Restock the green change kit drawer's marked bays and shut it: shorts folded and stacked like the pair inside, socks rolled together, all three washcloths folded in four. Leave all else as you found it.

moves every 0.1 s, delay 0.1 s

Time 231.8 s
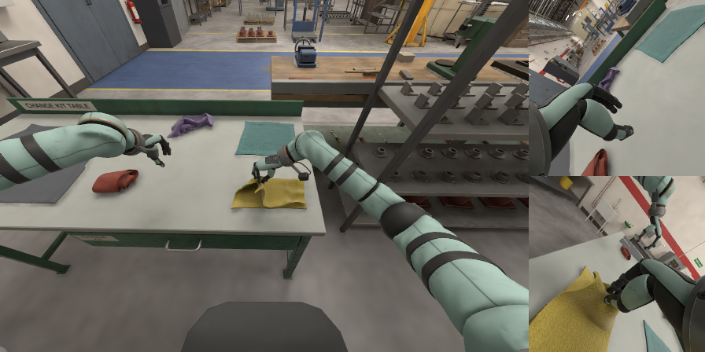C549 R497616343473596501404473502000t513527604i518540605m503539606e577591290 L422598352500600509498509400036t513485605i517436606m503437605e373548267 E500542

hold
R501499499
hold
R502499499
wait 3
R498500499500500499500
R494501499500500498500
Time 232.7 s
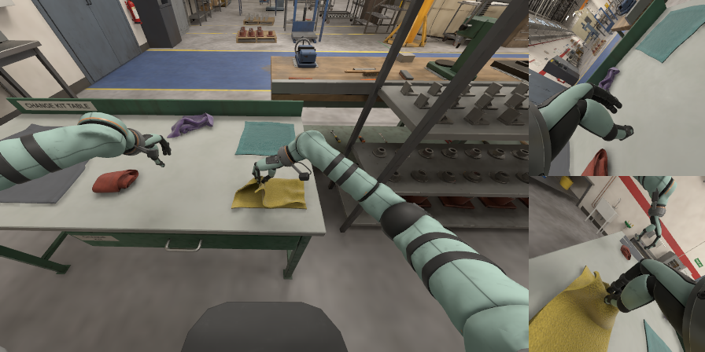C549 R497616343473596501404473502000t513527604i518540605m503539606e577591290 L422598352500600509498509400036t513485605i517436606m503437605e374548267 E500542

R489503498500500496500
R485507498500500494500
R483510498500500492500
R483513497500500491500
R485515498500500491500
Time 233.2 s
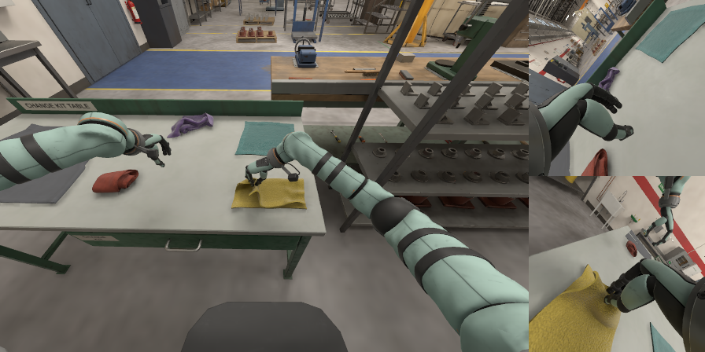C549 R490620343482598500402482502000t513527604i518540605m503539606e571589293 L422598352500600509498509400036t513485605i517436606m503437605e374548267 E500542

R488516498501500491500
R491516498501500492500
R494514498500500494500
R497511498500500496500
R499506499
